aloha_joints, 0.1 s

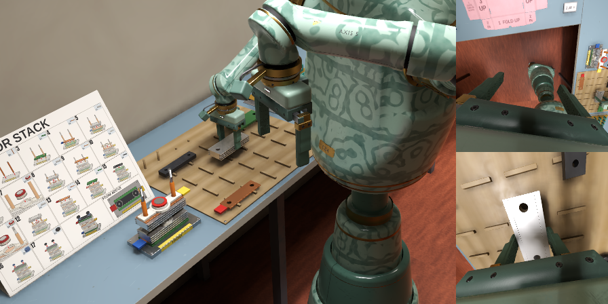R joints -47 56 12 107 72 -71 8, 165 -490 51, -1 0 -100, 35 -94 0, 56. L joints 132 47 -110 99 158 -119 89, 426 254 527, 0 0 -100, 0 -100 0, 110. Torso joints 474. Base. Camera 880 987 1068, -36 -76 -54, -88 47 -8
[2.307, 0.820, -1.922, 1.725, 2.755, -2.070, 1.549, 1.00, -0.826, 0.985, 0.210, 1.871, 1.261, -1.244, 0.143, 0.51, 0.474, 0.000, 0.000, 0.000]

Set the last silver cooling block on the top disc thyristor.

[2.307, 0.820, -1.922, 1.723, 2.756, -2.071, 1.548, 1.00, -0.729, 1.090, 0.169, 2.000, 1.344, -1.393, 0.363, 0.41, 0.474, 0.000, 0.000, 0.000]
